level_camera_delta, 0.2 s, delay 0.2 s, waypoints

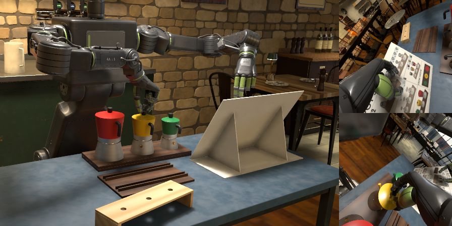R -72 387 1493, 1 100 0, 65 -1 76, 11, tips 15 32 124, 24 57 125, 6 60 125, -10 42 59, -21 41 54. L 273 317 1509, -1 100 1, 19 -1 98, 39, tips 15 -20 124, 23 -74 125, 6 -74 125, -10 -40 66, -21 -39 60. Base. Camera 567, 2 26 97, 100 -6 0

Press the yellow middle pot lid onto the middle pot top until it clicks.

R500498500500502501498t500501499i499498499m500499500r500500503l500499502 L500500499500499500499t500500500m500499500r500500500l500500500 B501500500
